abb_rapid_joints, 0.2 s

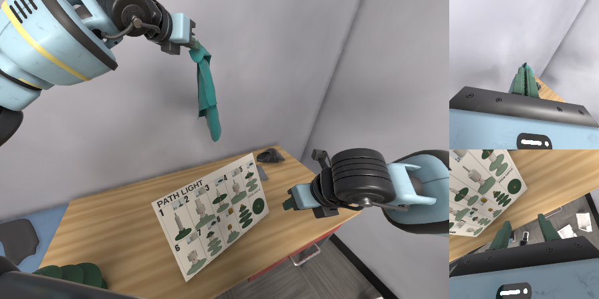R joints 94 47 -78 133 -109 90 68, 389 -150 1085, 38 11 -92, 29 -96 0, 56. L joints 122 41 -77 89 -115 57 40, 630 182 1445, 91 -29 -29, -30 -95 0, 3. Torso joints 509. Base. Head 9 35. Camera 111 13 1451, 81 12 -58, 15 -99 0
T_ROB_R: MoveAbsJ [93.7,46.8,-78.3,133.2,-109.4,89.8,67.9], vmax, fine, tool0;
T_ROB_R: g_MoveTo 56.2;
T_ROB_L: MoveAbsJ [121.8,40.6,-77.2,89.0,-115.3,56.7,40.2], vmax, fine, tool0;
T_ROB_L: g_MoveTo 2.6;
Set_torso [509.2];
Set_base [0.0,0.0,0.0];
Set_head [8.6,35.5];

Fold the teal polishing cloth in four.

T_ROB_R: MoveAbsJ [93.9,46.9,-78.1,133.3,-109.3,89.9,68.0], vmax, fine, tool0;
T_ROB_L: MoveAbsJ [123.8,39.5,-77.6,90.9,-115.6,56.8,42.6], vmax, fine, tool0;
T_ROB_L: g_MoveTo 0.0;
Set_base [-0.1,0.1,0.0];
Set_head [8.5,35.5];
